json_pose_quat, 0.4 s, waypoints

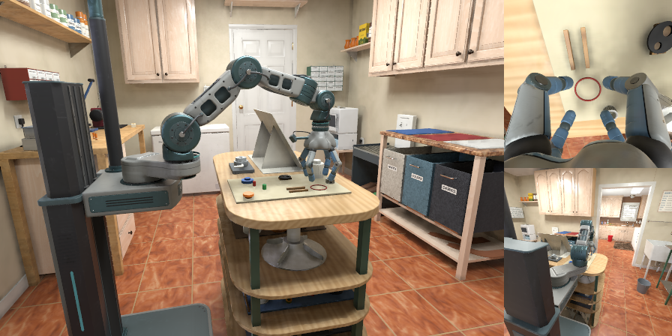R 667 -53 61, 0 0 -100, 80 60 0, 76, tips 0 -47 157, 48 0 158, 0 47 158, -47 0 158. Base. Camera 216 -1033 356, 20 95 -25, 98 -21 -2
{"arm": {"position": [0.667, -0.053, 0.061], "rotation": [0.000, 0.450, 0.893, 0.000], "gripper": 0.076, "thumb": [0.000, -0.047, 0.157], "index": [0.048, 0.000, 0.158], "middle": [0.000, 0.047, 0.158], "ring": [-0.047, 0.000, 0.158]}, "base": [0.000, 0.000, 0.000]}

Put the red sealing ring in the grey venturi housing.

{"arm": {"position": [0.667, -0.054, 0.026], "rotation": [0.000, 0.449, 0.893, 0.000], "thumb": [0.000, -0.048, 0.157], "middle": [0.000, 0.048, 0.158], "ring": [-0.048, 0.000, 0.158]}}
